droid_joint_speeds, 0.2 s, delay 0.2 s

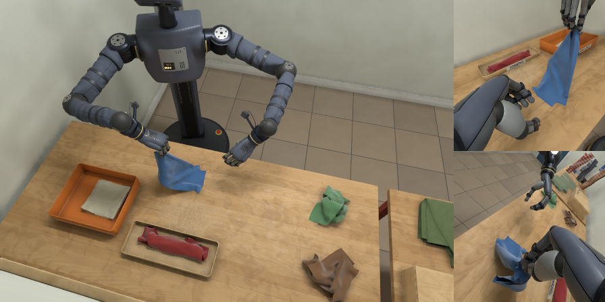R joints 78 37 -65 95 96 -74 -24, 534 -74 229, 0 0 -100, 19 98 0, 0, tips 12 39 124, 21 44 123, 4 49 126, -12 47 122, -27 49 109. L joints 71 58 -76 88 122 -54 -17, 545 201 153, -29 -43 -85, -76 65 -7, 29, tips 15 -25 124, 21 -69 125, 4 -68 125, -13 -69 122, -27 -70 109. Torso joints 683. Base. Camera 1196 131 1219, -53 5 -85, 11 99 -1

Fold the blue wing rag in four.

[0.30, -0.09, -0.01, -0.13, 0.12, -0.13, 0.18, 1.00, 0.000, 0.000, 0.000, 0.000, 0.000, 0.000, 0.000, 0.000, 0.000, 0.000, 0.000, 0.000, 0.000, 0.000, 0.000, -0.09, 0.13, 0.08, -0.04, 0.34, 0.07, 0.30, 0.70, 0.000, 0.000, 0.000, 0.000, 0.000, 0.000, 0.000, 0.000, 0.000, 0.000, 0.000, 0.000, 0.000, 0.000, 0.000, 0.002, 0.000, 0.000, 0.00]
